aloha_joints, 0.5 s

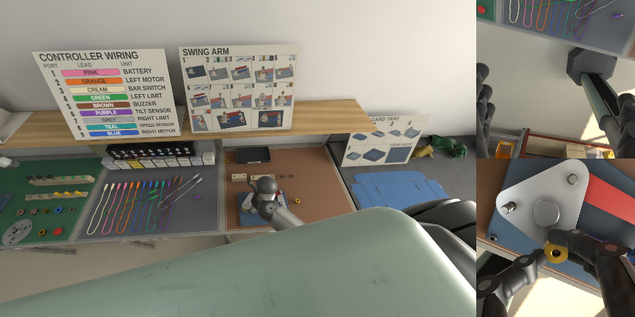R joints -13 17 -34 117 47 -99 56, 324 -161 884, -1 0 -100, 40 -92 -1, 17, tips 0 -17 144, 23 1 143, 0 18 147, -23 77 145. L joints 9 139 6 117 -77 50 -148, 362 430 1403, 0 0 -100, 0 -100 0, 126, tips 0 76 145, 23 -74 147, 0 -74 147, -23 -74 147. Torso joints 924. Base. Head -13 56. Camera 123 -13 1639, 54 -13 -83, -22 -97 0
[0.159, 2.424, 0.096, 2.048, -1.344, 0.867, -2.588, 1.00, 0.000, 0.076, 0.145, 0.023, -0.074, 0.147, 0.000, -0.074, 0.147, -0.023, -0.074, 0.147, -0.221, 0.296, -0.592, 2.033, 0.825, -1.737, 0.984, 0.14, 0.000, -0.017, 0.144, 0.023, 0.001, 0.143, 0.000, 0.018, 0.147, -0.023, 0.077, 0.145, 0.924, 0.000, 0.000, 0.000, -0.227, 0.976]

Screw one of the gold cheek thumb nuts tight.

[0.161, 2.424, 0.097, 2.050, -1.344, 0.867, -2.586, 1.00, 0.000, 0.076, 0.145, 0.023, -0.074, 0.147, 0.000, -0.074, 0.147, -0.023, -0.074, 0.147, -0.207, 0.314, -0.619, 2.034, 0.880, -1.746, 1.138, 0.02, 0.000, 0.003, 0.134, 0.023, 0.002, 0.143, 0.000, -0.004, 0.137, -0.023, 0.078, 0.145, 0.924, 0.000, 0.000, 0.000, -0.225, 0.976]
